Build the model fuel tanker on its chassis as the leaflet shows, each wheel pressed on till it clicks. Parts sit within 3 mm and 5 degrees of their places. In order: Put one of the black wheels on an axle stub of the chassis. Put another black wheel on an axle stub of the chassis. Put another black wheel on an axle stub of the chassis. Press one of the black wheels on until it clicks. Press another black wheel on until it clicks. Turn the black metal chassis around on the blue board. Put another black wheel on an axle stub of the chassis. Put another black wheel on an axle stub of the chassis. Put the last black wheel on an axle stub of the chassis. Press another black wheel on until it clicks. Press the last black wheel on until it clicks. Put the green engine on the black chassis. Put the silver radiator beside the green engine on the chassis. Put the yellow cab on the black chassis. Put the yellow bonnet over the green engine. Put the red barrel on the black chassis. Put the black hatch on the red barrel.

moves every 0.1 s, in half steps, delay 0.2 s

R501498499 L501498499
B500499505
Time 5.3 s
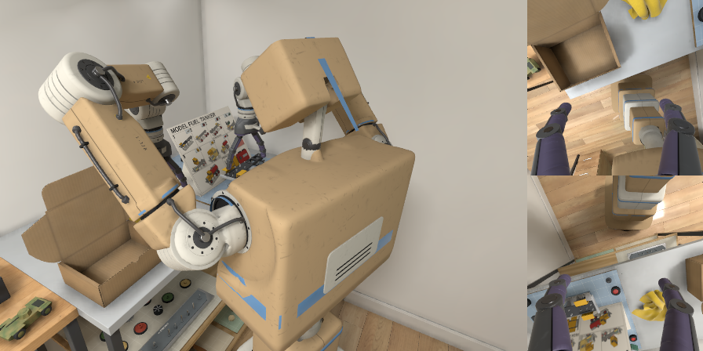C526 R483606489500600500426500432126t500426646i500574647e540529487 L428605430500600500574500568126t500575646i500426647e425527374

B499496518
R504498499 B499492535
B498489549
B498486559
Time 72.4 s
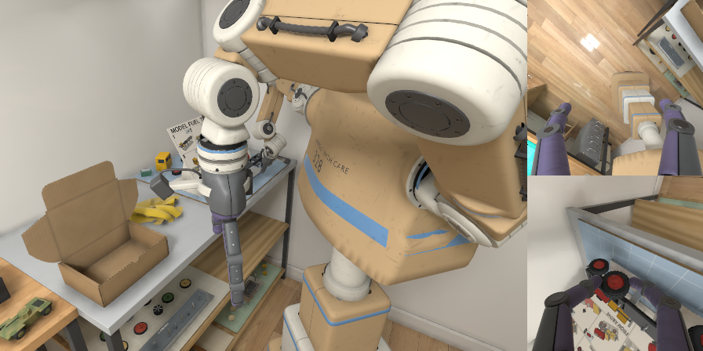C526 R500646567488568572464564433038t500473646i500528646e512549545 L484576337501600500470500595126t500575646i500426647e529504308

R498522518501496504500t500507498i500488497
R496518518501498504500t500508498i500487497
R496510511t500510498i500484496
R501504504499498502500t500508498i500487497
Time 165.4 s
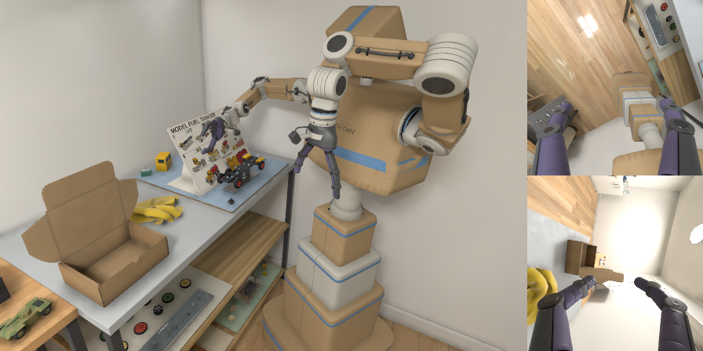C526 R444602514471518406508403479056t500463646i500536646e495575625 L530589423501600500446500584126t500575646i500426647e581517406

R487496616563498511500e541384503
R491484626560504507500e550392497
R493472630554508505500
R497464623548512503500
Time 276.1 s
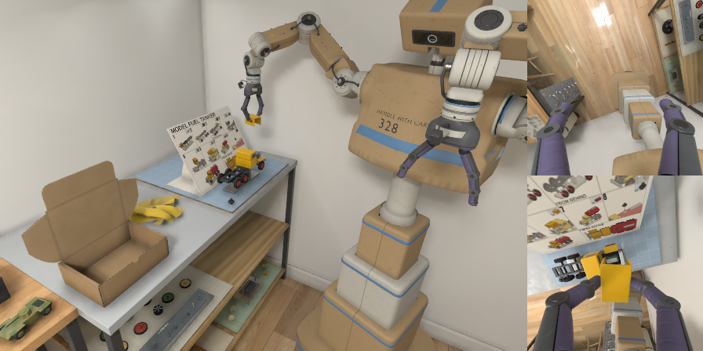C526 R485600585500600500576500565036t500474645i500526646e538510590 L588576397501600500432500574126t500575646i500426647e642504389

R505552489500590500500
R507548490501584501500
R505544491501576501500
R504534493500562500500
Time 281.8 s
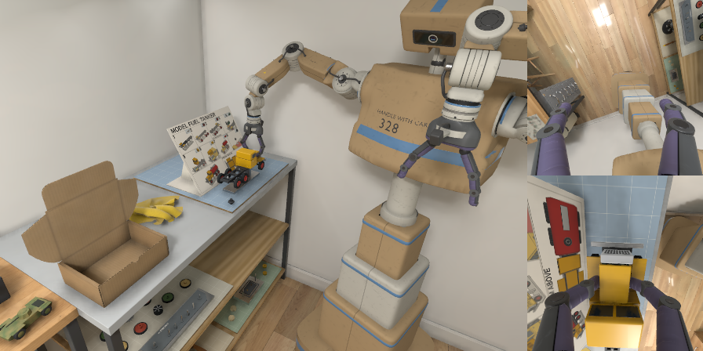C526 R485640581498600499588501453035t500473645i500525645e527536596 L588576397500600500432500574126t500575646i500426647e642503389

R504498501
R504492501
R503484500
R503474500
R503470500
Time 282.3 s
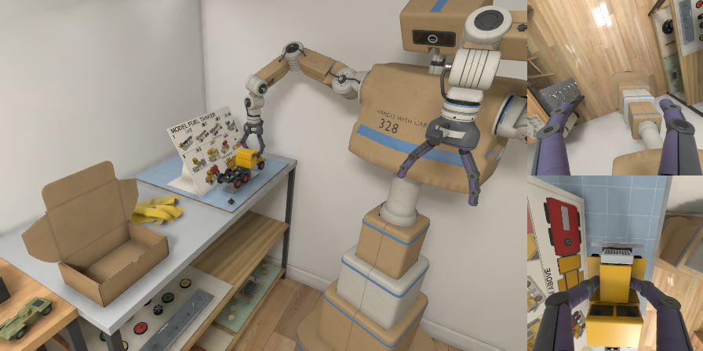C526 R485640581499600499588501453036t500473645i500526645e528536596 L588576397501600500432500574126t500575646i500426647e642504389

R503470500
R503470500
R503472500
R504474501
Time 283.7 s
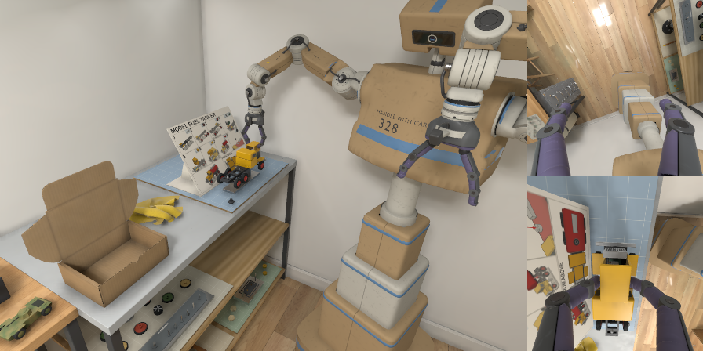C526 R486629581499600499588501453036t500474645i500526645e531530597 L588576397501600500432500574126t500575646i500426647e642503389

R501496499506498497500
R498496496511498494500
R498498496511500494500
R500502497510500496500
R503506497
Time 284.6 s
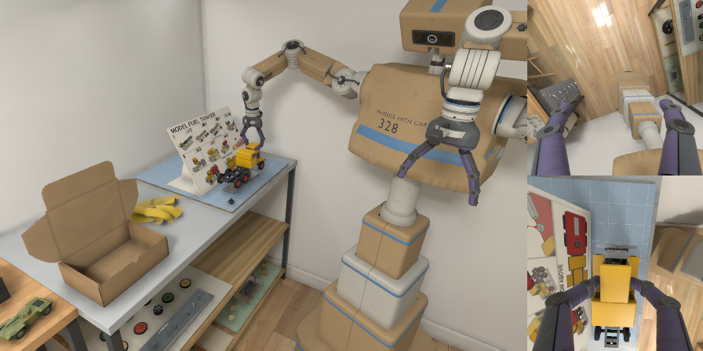C526 R485631581503600508589501454036t500474645i500526645e526534595 L588576397501600500432500574126t500575646i500426647e642503389

R501498499
R503500500497500503500
R504504501494500503500
R506504503493500504500
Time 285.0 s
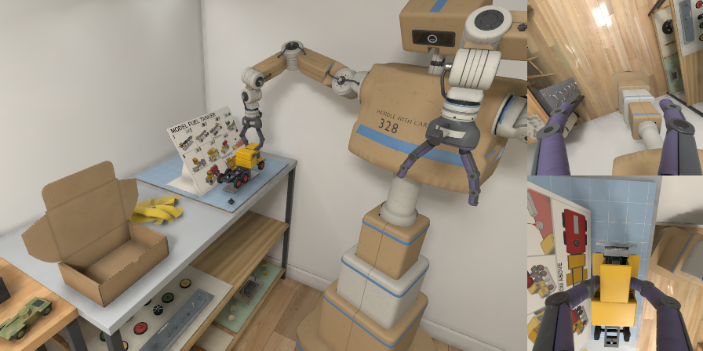C526 R485631580503600508589501454036t500474645i500526645e526535594 L588576397501600500432500574126t500575646i500426647e642503389

R504502501494500503500
R504500501496500502500
hold
hold
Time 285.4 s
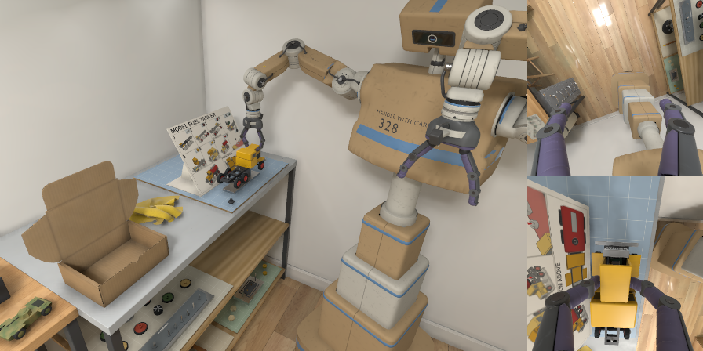C526 R485633580501600504589501454036t500474645i500526645e527533595 L588576397501600500432500574126t500575646i500426647e642503389

hold
hold
R504502501497500503500
R504510501493500504500
R504516501493500504500
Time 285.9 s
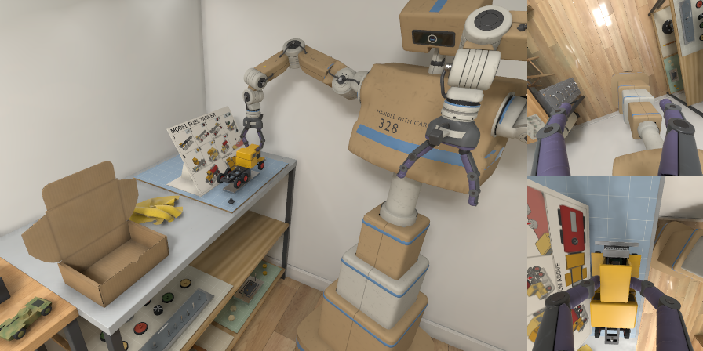C526 R485633580501600503589501454036t500474645i500526645e528533595 L588576397501600500432500574126t500575646i500426647e642504389

R504522501
R504522501
R503518500
R503512500
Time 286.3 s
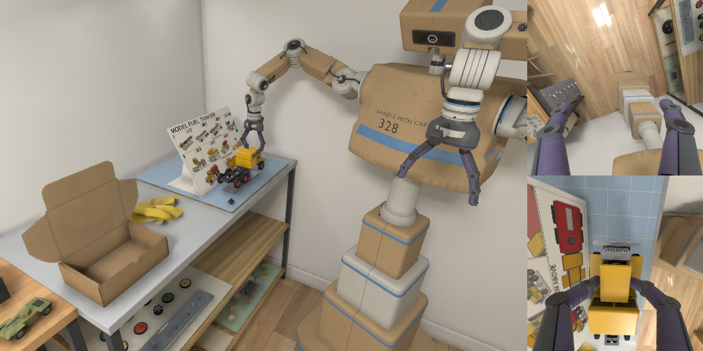C526 R485637580498600499589501454036t500474645i500526645e528534596 L588576397500600500432500574126t500575646i500426647e642503389

R503508500
R503504500
hold
hold
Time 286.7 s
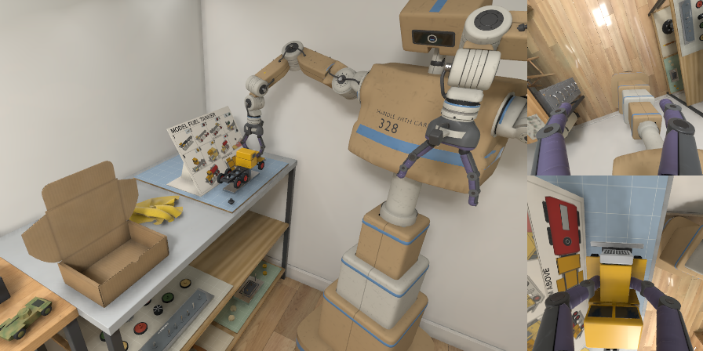C526 R485641580498600499589501454036t500474645i500526645e527536596 L588576397501600500432500574126t500575646i500426647e642504389

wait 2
Rt500511497i500486497
Rt500499500i500499500
Rt500498500i500502500
Rt500496500i500503500
Rt500496500i500504500
hold
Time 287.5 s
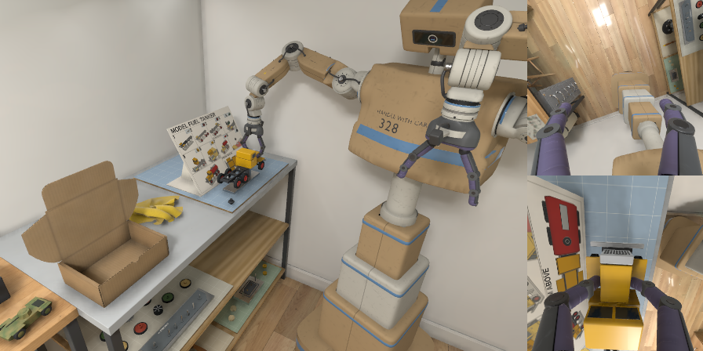C526 R485641580498600499589501454039t500472645i500528646e527536596 L588576397501600500432500574126t500575646i500426647e642504389

Rt500498500
Rt500498500i500502500
hold
Ri500501501
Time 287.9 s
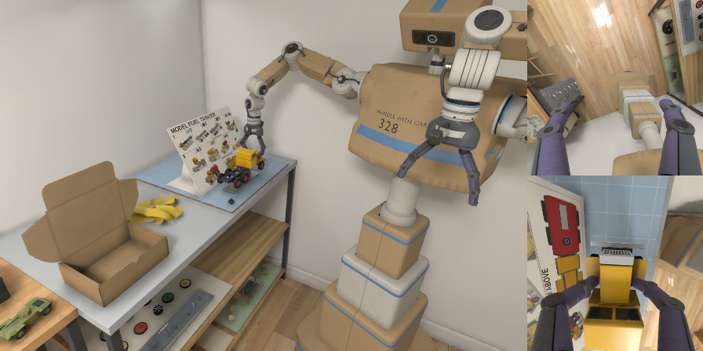C526 R485641580498600499589501454047t500468645i500532646e527536596 L588576397501600500432500574126t500575646i500426647e642503389

R504492501t500499501i500501501
R506484500
R504470498
R504454498
R504448501
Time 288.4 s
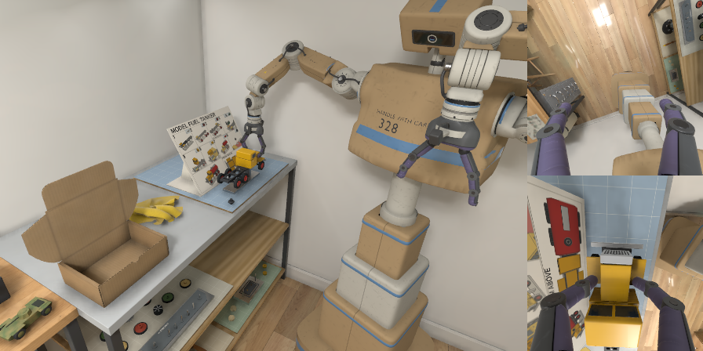C526 R485639581498600499589501454051t500466646i500533647e528535596 L588576397501600500432500574126t500575646i500426647e642503389

R504452501
R506466500
R503484500
hold
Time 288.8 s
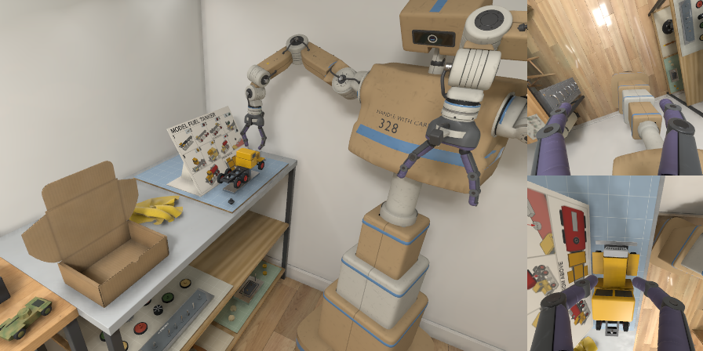C526 R486630581498600499589502454051t500466646i500533647e531529597 L588576397501600500432500574126t500575646i500426647e642503389

hold
hold
R503476503t500488500i500512500
R502454507t500480500i500520500
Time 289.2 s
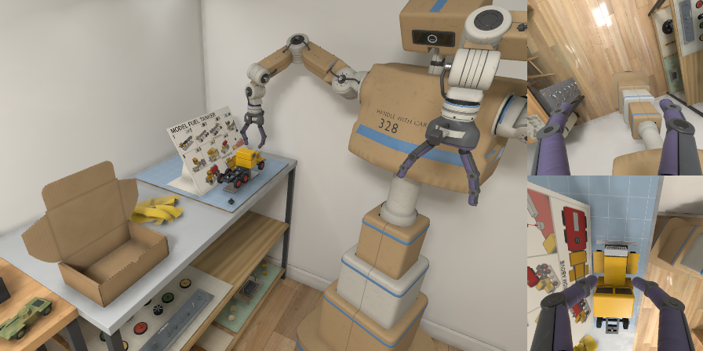C526 R486629581498600499589501454051t500466646i500533647e531529597 L588576397501600500432500574126t500575646i500426647e642503389

R500432511
R500414517
R499398518
R499394518500500497500
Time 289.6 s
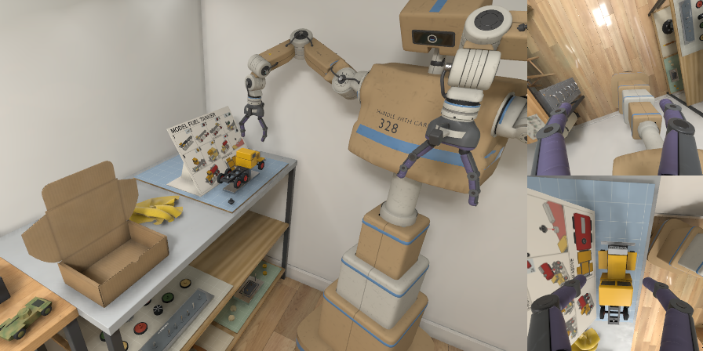C526 R485618583498600499589502454087t500448646i500551647e534524596 L588576397501600500432500574126t500575646i500426647e642504389

R499396518
R500410517
R500424514e505452463
R500444508e501460465
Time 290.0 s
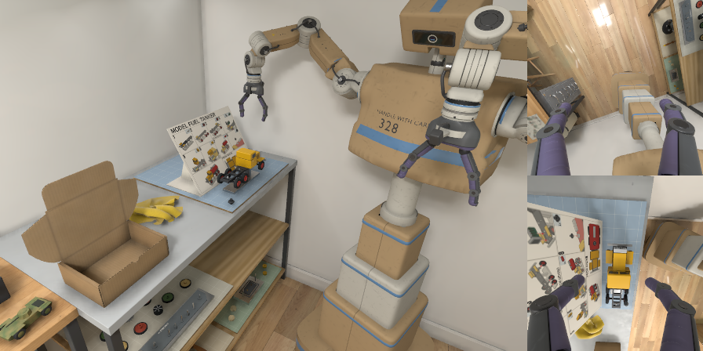C526 R484598586499600499589501454090t500446646i500553647e539513593 L588576397501600500432500574126t500575646i500426647e642503389

R502470504
hold
R504498501
hold
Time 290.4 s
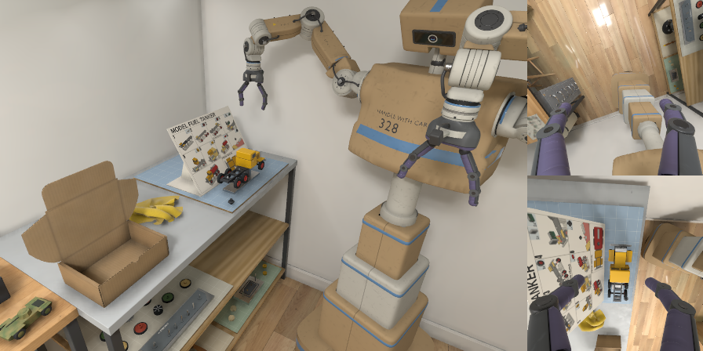C526 R484586588499600499589501454090t500446646i500553647e540505587 L588576397501600500432500574126t500575646i500426647e642503389

hold
hold
R506496500
hold
hold
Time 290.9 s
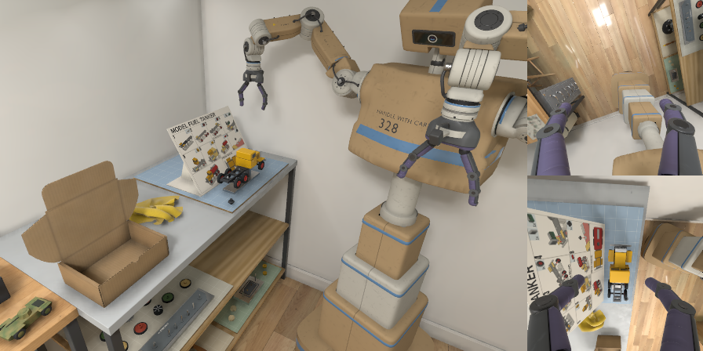C526 R484587588499600499589500454090t500446646i500553647e540505587 L588576397501600500433500574126t500575646i500426647e642503389

hold
B501497501
B503488503
B507475505
B511463508
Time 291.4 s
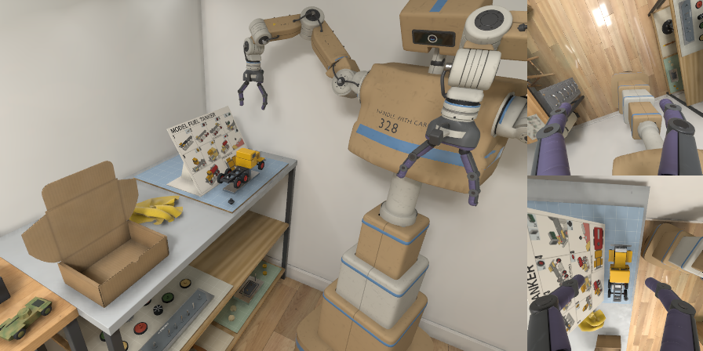C526 R484586588499600499589501454090t500446646i500553647e540505587 L588576397500600500432500574126t500575646i500426647e641503389

B514453510
B516447511
B517442513
B517443513
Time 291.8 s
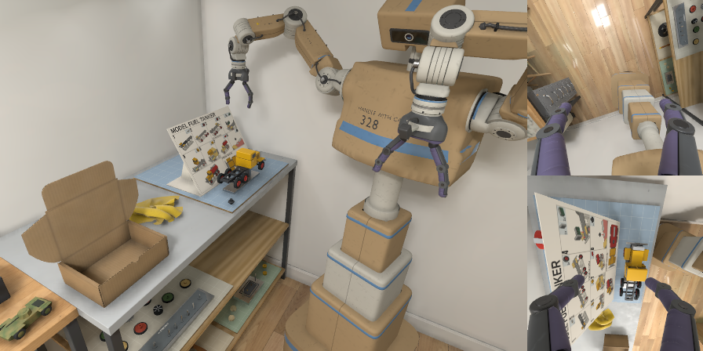C526 R468586593499600499590501456090t500446646i500553647e524505593 L577576404500600500431500572126t500575646i500426647e630503398

B516447511
B514453510
B511463508
B507474506
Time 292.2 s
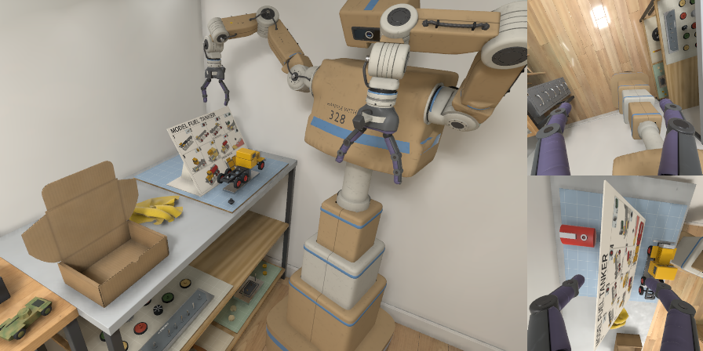C526 R439587602499600499592500460090t500446646i500553647e498505603 L555576417501600500428500569126t500575646i500426647e612503411

B503488503
hold
hold
hold
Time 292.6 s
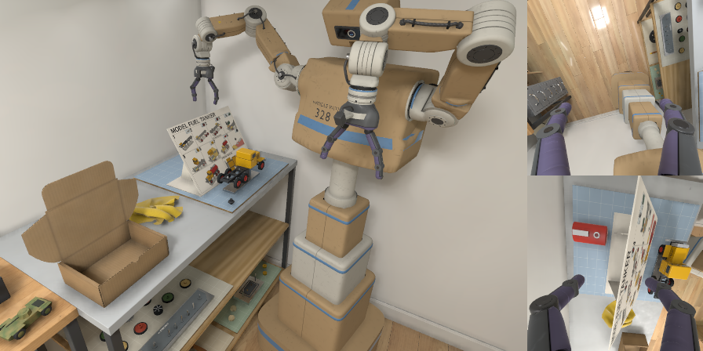C526 R430587604499600499592500461090t500446646i500553647e487505607 L549576421501600500427500568126t500575646i500426647e604504416

hold
hold
hold
hold
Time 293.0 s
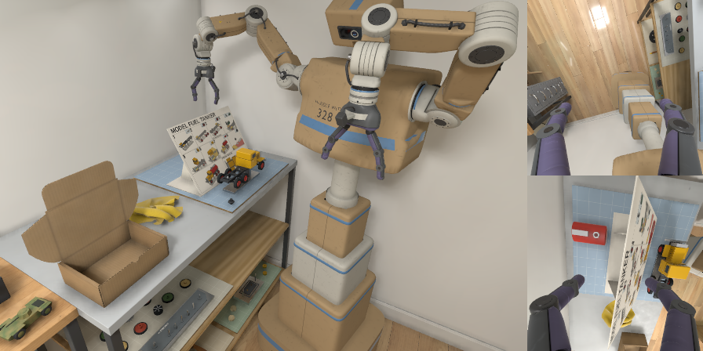C526 R430586604499600499592500461090t500446646i500553647e486505607 L549576421501600500427500568126t500575646i500426647e603503417

hold
hold
R495502510501518501500
R489506521501538504500
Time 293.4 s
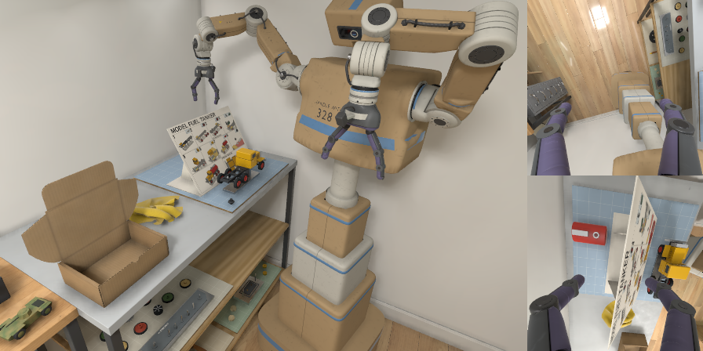C526 R430586604499600499592501461090t500446646i500553647e486505607 L549576421500600500427500568126t500575646i500426647e603503417

R483510532500556506500
R477510540501572507500
R471512545501584510500e480520502
R466512549499592511500e479522500
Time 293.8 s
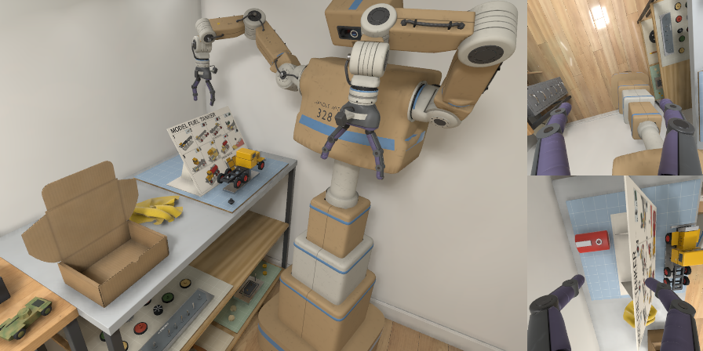C526 R427588608497600500579503439090t500446646i500553647e485508608 L549576421501600500427500568126t500575646i500426647e603503417

R468506551499594511500e477526502
R467506553498596513500e476524500
R469512549495588512500e476526500
R474522542495574512500e477534504
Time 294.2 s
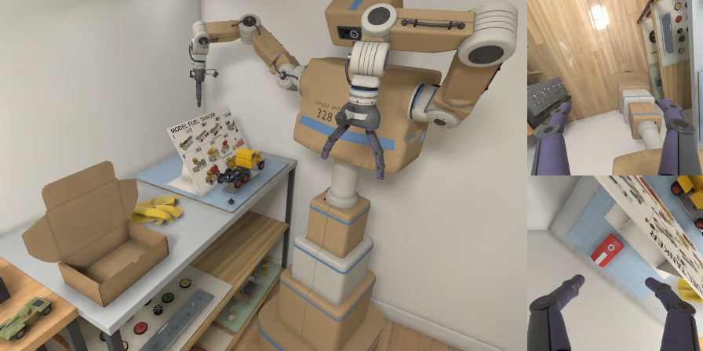C526 R418591620490599504514505401090t500446646i500553647e481513609 L549576421500600500427500568126t500575646i500426647e603504417

R480542531498556510500e481546512
R486564520498538507500
R491586514500524506500
R492600510500512503500
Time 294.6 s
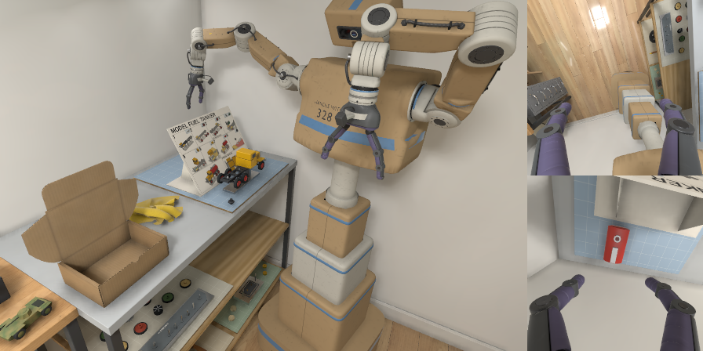C526 R412599628486599507464501407090t500446646i500553647e476520610 L549576421500600500427500568126t500575646i500426647e603504417

R494606505501504501500
R497610503501502501500
R501602499
R509590498500502503500
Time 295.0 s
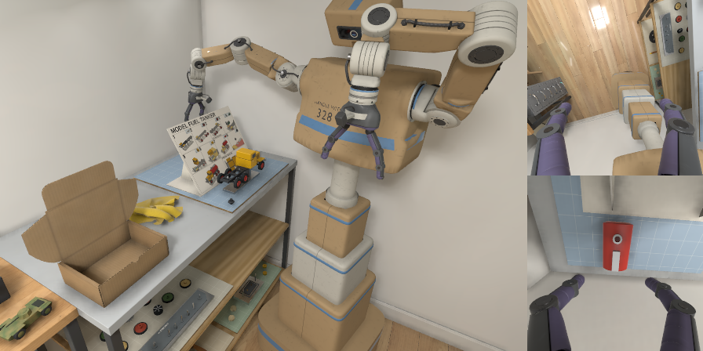C526 R410622630486599508455500411090t500446646i500553647e472534614 L549576421500600500427500568126t500575646i500426647e603504417

R514570495
R516550494
R512524495501500501500
hold
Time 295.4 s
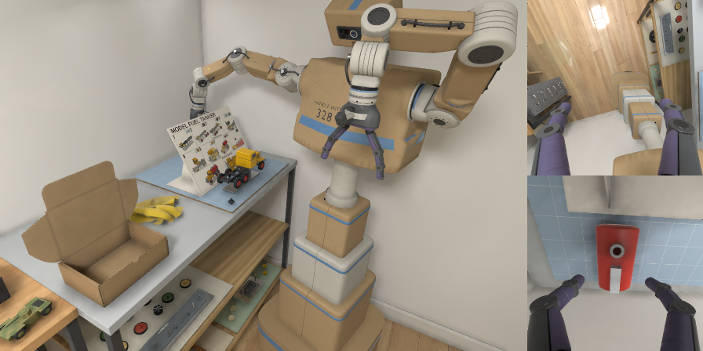C526 R411640630485599508454500411090t500446646i500553647e470544614 L549576421500600500427500568126t500575646i500426647e604504417

hold
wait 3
R504498499
hold
hold
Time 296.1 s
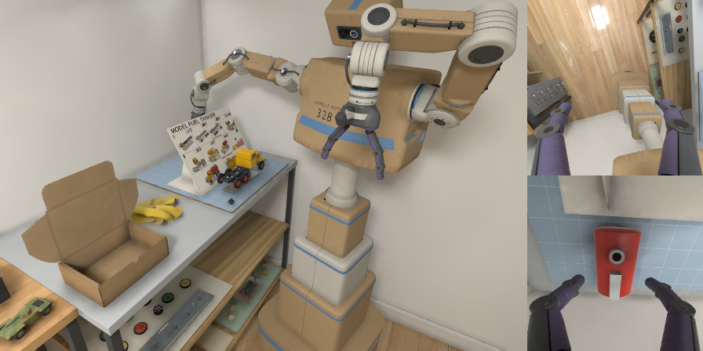C526 R412643629485598508454500411090t500446646i500553647e470545614 L549576421500600500427500568126t500575646i500426647e603504417

R504496502
R504498502
R503508500
R503520500
R501532501500502500500
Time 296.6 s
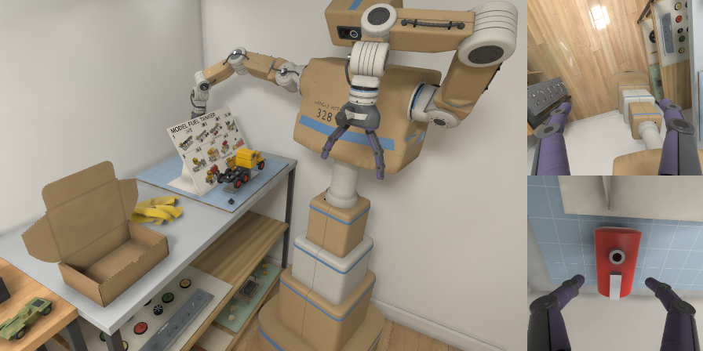C526 R412643629485598508454500411090t500446646i500553647e470545614 L549576421500600500427500568126t500575646i500426647e603504417

R503538500
R501534499
R503526500
R503520500500500500500
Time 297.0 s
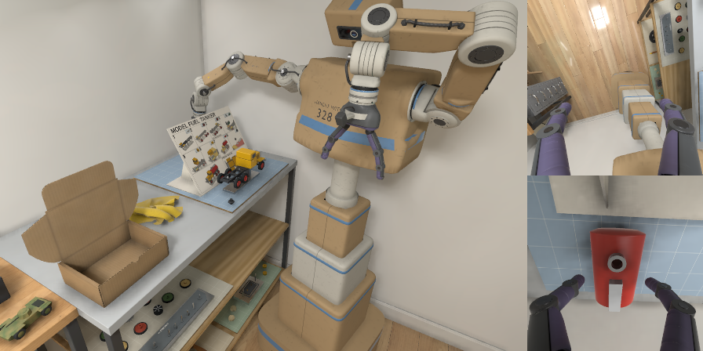C526 R412649629485599508453500412090t500446646i500553647e468550613 L549576421500600500427500568126t500575646i500426647e603504417

R503512500
R503506500
hold
hold
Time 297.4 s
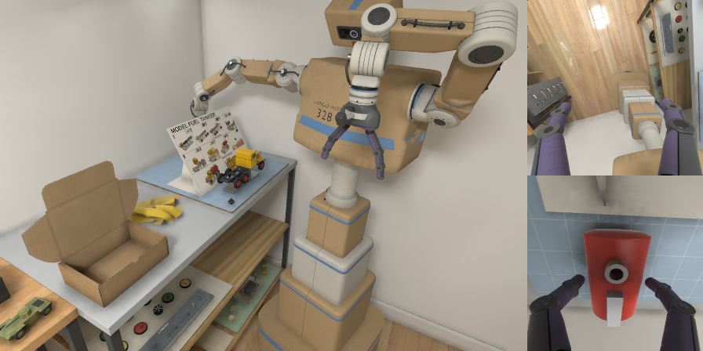C526 R411656629485599508453500412090t500446646i500553647e467554611 L549576421500600500427500568126t500575646i500426647e603504417

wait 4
R503496500
hold
hold
R504496499t500507500i500496500
hold
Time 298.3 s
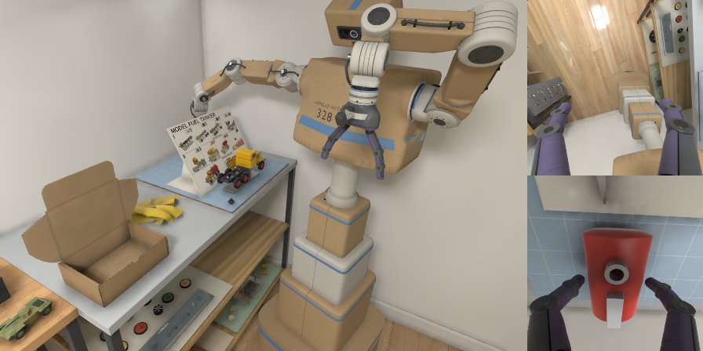C526 R411656629485599508453500412090t500446646i500553647e467555611 L549576421500600500427500568126t500575646i500426647e603504417

Ri500496500
Rt500501500i500495500
Rt500496500
Ri500495500
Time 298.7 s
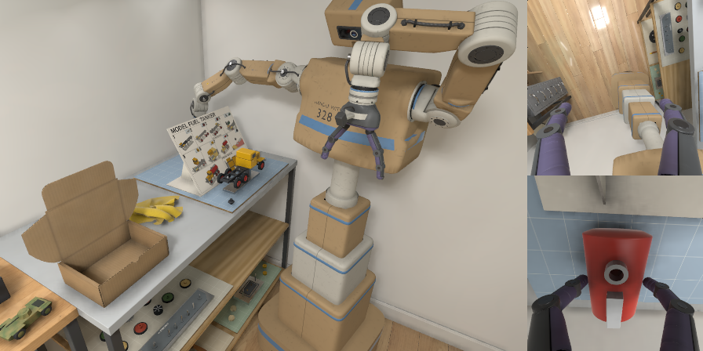C526 R411656629485599508453500412080t500452646i500549647e467555611 L549576421500600500427500568126t500575646i500426647e603504417

Ri500500499
Rt500511500i500485499
Rt500523498i500469495
Rt500531495i500458490
Rt500529495
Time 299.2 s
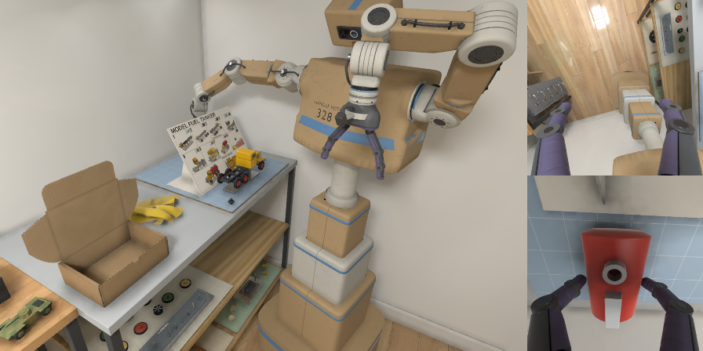C526 R411656629485599508453500412077t500451646i500545646e467555611 L549576421500600500427500568126t500575646i500426647e603504417

Rt500532494i500457488
Rt500531494
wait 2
R503484500
R503466500
R500444503
